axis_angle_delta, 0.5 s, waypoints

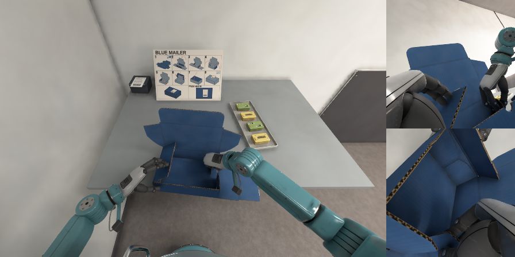R 445 -85 41, 29 -12 -95, 42 91 2, 0, tips 14 39 123, 22 51 125, 2 49 124. L 372 120 98, 35 -73 -59, -61 31 -73, 84, tips 15 2 124, 21 -98 125, 4 -96 125. Base. Head 0 48. Camera 119 0 645, 67 0 -74, 0 -100 0

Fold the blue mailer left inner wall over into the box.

right position: -0.1 -0.2 -0.8; rotation: -0.26 0.96 -0.03 0.7; thumb: 0.4 2.7 -1.2; index: -0.4 -1.9 -1.0; middle: 0.3 -1.0 -0.5
left position: 0.1 -0.9 -1.6; rotation: 0.94 0.25 -0.22 21.9; gripper: 8.3; thumb: 0.0 0.0 0.0; index: 0.1 0.2 0.0; middle: 0.0 0.1 0.0
base: 0.0 0.0 0.0
